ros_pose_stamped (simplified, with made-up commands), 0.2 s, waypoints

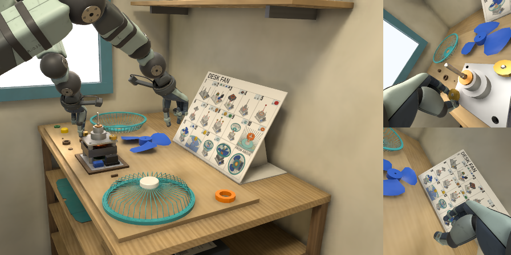R 620 -96 165, 0 0 -100, 96 29 0, 17, tips 12 19 104, 13 60 106, 5 37 62, -9 34 55. L 398 113 98, -1 0 -100, -41 -91 0, 6, tips 14 -26 104, 13 -52 105, 5 -38 53, -8 -35 48. Base. Camera 123 -1003 469, 50 81 -30, 86 -51 4
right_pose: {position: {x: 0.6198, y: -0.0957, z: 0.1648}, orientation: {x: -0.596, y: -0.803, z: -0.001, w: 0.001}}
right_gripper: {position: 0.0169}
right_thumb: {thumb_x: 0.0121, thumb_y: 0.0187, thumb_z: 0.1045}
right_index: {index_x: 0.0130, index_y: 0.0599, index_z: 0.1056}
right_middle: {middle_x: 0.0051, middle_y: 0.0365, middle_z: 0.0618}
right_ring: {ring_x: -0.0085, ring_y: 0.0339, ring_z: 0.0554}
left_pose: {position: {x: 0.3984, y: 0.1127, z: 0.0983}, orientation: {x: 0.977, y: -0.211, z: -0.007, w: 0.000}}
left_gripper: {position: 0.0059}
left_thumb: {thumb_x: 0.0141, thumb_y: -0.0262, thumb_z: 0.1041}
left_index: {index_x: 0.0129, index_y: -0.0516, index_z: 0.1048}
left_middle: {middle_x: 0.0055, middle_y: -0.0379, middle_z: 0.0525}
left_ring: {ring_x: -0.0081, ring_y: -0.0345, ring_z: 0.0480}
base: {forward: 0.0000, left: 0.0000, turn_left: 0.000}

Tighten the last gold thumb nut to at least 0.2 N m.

right_pose: {position: {x: 0.6207, y: -0.0956, z: 0.1641}, orientation: {x: -0.596, y: -0.803, z: 0.000, w: 0.001}}
right_gripper: {position: 0.0166}
right_thumb: {thumb_x: 0.0122, thumb_y: 0.0188, thumb_z: 0.1045}
right_index: {index_x: 0.0122, index_y: 0.0596, index_z: 0.1055}
right_middle: {middle_x: 0.0051, middle_y: 0.0366, middle_z: 0.0620}
right_ring: {ring_x: -0.0083, ring_y: 0.0334, ring_z: 0.0549}
left_pose: {position: {x: 0.4030, y: 0.1118, z: 0.0988}, orientation: {x: 0.957, y: -0.291, z: -0.003, w: 0.002}}
left_gripper: {position: 0.0000}
left_thumb: {thumb_x: 0.0191, thumb_y: -0.0588, thumb_z: 0.0877}
left_index: {index_x: 0.0197, index_y: -0.0215, index_z: 0.0883}
left_middle: {middle_x: 0.0055, middle_y: -0.0379, middle_z: 0.0524}
left_ring: {ring_x: -0.0081, ring_y: -0.0355, ring_z: 0.0470}
base: {forward: 0.0001, left: 0.0000, turn_left: 0.000}
